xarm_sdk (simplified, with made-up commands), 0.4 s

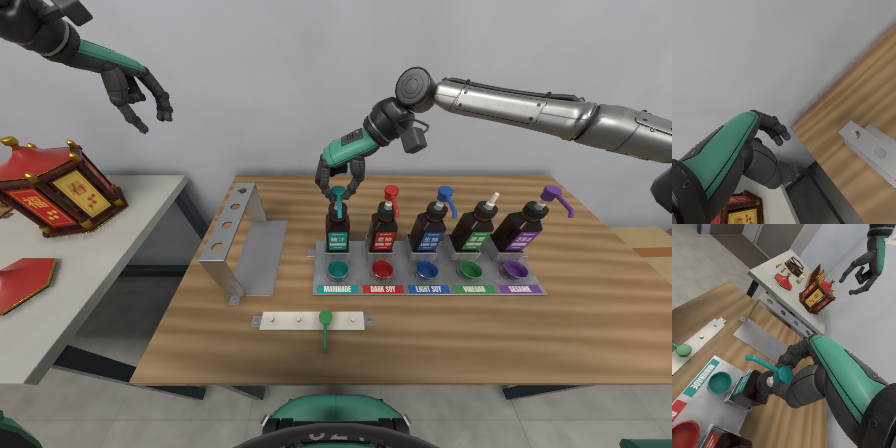R 492 -6 219, 2 6 -100, 2 100 6, 14, tips 16 32 124, 24 60 125, 7 62 125, -10 42 56, -22 42 51. L 585 366 333, 0 -1 -100, -98 21 0, 39, tips 15 -20 125, 24 -74 125, 6 -74 125, -10 -40 66, -21 -39 60. Base. Head 0 41. Camera 127 0 520, 68 0 -73, 0 -100 0
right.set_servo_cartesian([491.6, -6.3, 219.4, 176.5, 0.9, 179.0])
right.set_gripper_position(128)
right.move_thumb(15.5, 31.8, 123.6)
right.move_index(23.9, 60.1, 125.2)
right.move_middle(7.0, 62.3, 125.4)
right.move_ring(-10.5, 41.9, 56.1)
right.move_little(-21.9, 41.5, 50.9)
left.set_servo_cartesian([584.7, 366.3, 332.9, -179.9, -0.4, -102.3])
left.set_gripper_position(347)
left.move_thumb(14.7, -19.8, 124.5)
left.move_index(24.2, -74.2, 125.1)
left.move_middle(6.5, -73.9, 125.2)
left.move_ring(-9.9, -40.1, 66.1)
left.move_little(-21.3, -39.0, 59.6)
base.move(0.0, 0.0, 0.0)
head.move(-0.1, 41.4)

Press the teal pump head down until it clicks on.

right.set_servo_cartesian([491.0, -6.2, 219.0, 176.5, 0.9, 174.2])
right.set_gripper_position(0)
right.move_thumb(17.3, 55.2, 115.0)
right.move_index(21.7, 48.6, 121.2)
right.move_middle(6.0, 49.4, 119.4)
right.move_ring(-10.5, 41.8, 56.6)
right.move_little(-21.1, 40.7, 51.5)
left.set_servo_cartesian([584.8, 366.1, 333.0, -179.9, -0.4, -102.3])
left.move_thumb(14.8, -20.4, 124.0)
left.move_index(24.2, -74.1, 125.1)
left.move_ring(-9.9, -40.1, 66.2)
left.move_little(-20.7, -38.9, 59.7)
base.move(0.2, -0.1, 0.0)
